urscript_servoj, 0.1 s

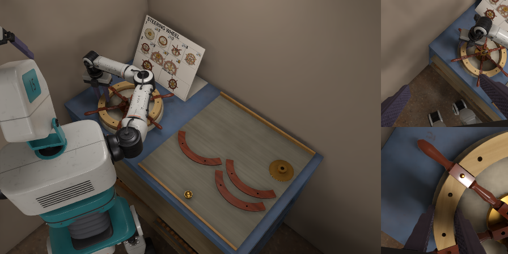R joints 88 32 -92 70 -90 87 75, 568 -215 60, -1 0 -100, -59 -81 0, 35. L joints 142 19 -85 67 -55 105 -131, 417 52 529, 27 -25 -93, -23 -95 19, 128. Torso joints 363. Base. Camera -639 -185 1311, 55 -24 -80, -39 -92 0
servoj([1.5344, 0.5537, -1.6018, 1.2284, -1.5784, 1.5178, 1.3035]) # right
rq_move(185) # right
servoj([2.4807, 0.3302, -1.4840, 1.1624, -0.9519, 1.8360, -2.2843]) # left
rq_move(0) # left
set_torso([0.363])
set_base([0.000, 0.000, 0.0000])

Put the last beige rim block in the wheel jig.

servoj([1.5346, 0.5561, -1.6028, 1.2362, -1.5826, 1.5149, 1.3090]) # right
rq_move(155) # right
set_base([0.000, 0.000, 0.0004])
